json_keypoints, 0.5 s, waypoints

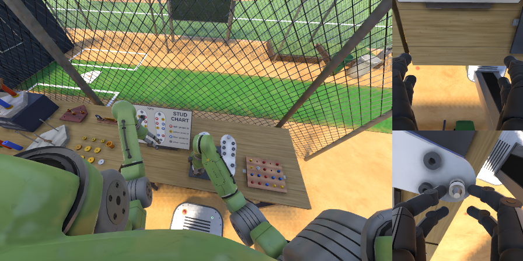R 344 59 193, -6 12 -99, -91 -41 0, 28, tips 18 -22 147, 18 22 147, -18 22 146, -18 -22 147. L 397 352 286, 0 0 -100, 0 -100 0, 126, tips 18 74 147, 18 -74 147, -18 -74 147, -18 74 147. Base. Camera 102 14 914, 56 10 -82, 18 -98 0
{"right": {"points": [350.9, 44.8, 312.4, 366.1, 69.4, 193.5, 322.2, 49.5, 193.5], "thumb": [18.5, -22.1, 146.8], "index": [18.4, 22.0, 146.7], "middle": [-18.4, 21.9, 146.5], "ring": [-18.4, -22.3, 146.9]}, "left": {"points": [396.7, 351.5, 405.8, 396.6, 278.5, 285.7, 396.7, 424.6, 285.8], "thumb": [18.4, 74.0, 146.6], "index": [18.4, -74.1, 146.5], "middle": [-18.4, -74.1, 146.5], "ring": [-18.4, 74.1, 146.5]}, "base": [0.0, 0.0, 0.000]}

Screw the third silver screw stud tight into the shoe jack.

{"right": {"points": [350.9, 44.6, 314.6, 333.5, 65.4, 195.7, 335.6, 21.6, 195.8], "thumb": [18.5, -18.1, 146.8], "index": [18.4, 19.0, 146.7], "middle": [-18.4, 18.9, 146.5], "ring": [-18.4, -18.3, 146.9]}, "left": {"points": [396.7, 351.5, 405.7, 396.7, 278.7, 285.6, 396.8, 424.8, 285.8]}, "base": [-0.1, -0.1, 0.000]}
